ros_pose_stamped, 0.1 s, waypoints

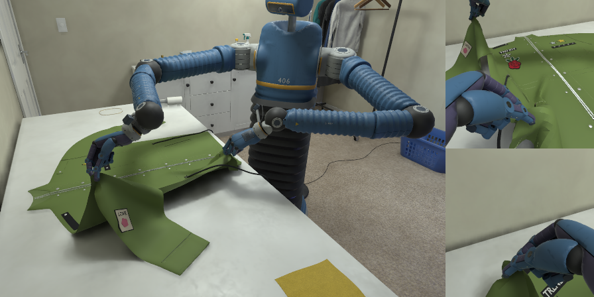R 1029 -395 206, 70 2 -72, 3 -100 0, 0, tips 18 37 144, 15 52 140, 7 38 66, -10 36 58. L 588 -122 119, -36 -47 -80, -79 61 0, 0, tips 18 -44 144, 14 -59 141, 6 -37 67, -9 -36 58. Camera 1633 191 682, -85 -28 -45, -32 95 1
right_pose: {position: {x: 1.0291, y: -0.3948, z: 0.2058}, orientation: {x: -0.926, y: -0.013, z: -0.376, w: 0.004}}
right_gripper: {position: 0.0000}
right_thumb: {thumb_x: 0.0177, thumb_y: 0.0371, thumb_z: 0.1439}
right_index: {index_x: 0.0148, index_y: 0.0525, index_z: 0.1400}
right_middle: {middle_x: 0.0065, middle_y: 0.0378, middle_z: 0.0662}
right_ring: {ring_x: -0.0095, ring_y: 0.0356, ring_z: 0.0577}
left_pose: {position: {x: 0.5881, y: -0.1216, z: 0.1189}, orientation: {x: 0.420, y: -0.852, z: 0.138, w: 0.280}}
left_gripper: {position: 0.0000}
left_thumb: {thumb_x: 0.0179, thumb_y: -0.0443, thumb_z: 0.1438}
left_index: {index_x: 0.0138, index_y: -0.0592, index_z: 0.1415}
left_middle: {middle_x: 0.0062, middle_y: -0.0371, middle_z: 0.0673}
left_ring: {ring_x: -0.0095, ring_y: -0.0359, ring_z: 0.0575}

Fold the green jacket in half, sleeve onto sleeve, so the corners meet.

right_pose: {position: {x: 1.0021, y: -0.4220, z: 0.2451}, orientation: {x: -0.923, y: -0.021, z: -0.385, w: 0.005}}
right_thumb: {thumb_x: 0.0195, thumb_y: 0.0799, thumb_z: 0.1319}
right_index: {index_x: 0.0219, index_y: 0.0142, index_z: 0.1178}
right_middle: {middle_x: 0.0067, middle_y: 0.0374, middle_z: 0.0657}
right_ring: {ring_x: -0.0095, ring_y: 0.0356, ring_z: 0.0576}
left_pose: {position: {x: 0.5714, y: -0.1347, z: 0.1389}, orientation: {x: 0.421, y: -0.855, z: 0.134, w: 0.272}}
left_thumb: {thumb_x: 0.0198, thumb_y: -0.0822, thumb_z: 0.1312}
left_index: {index_x: 0.0218, index_y: -0.0139, index_z: 0.1175}
left_middle: {middle_x: 0.0065, middle_y: -0.0371, middle_z: 0.0665}
left_ring: {ring_x: -0.0095, ring_y: -0.0360, ring_z: 0.0575}
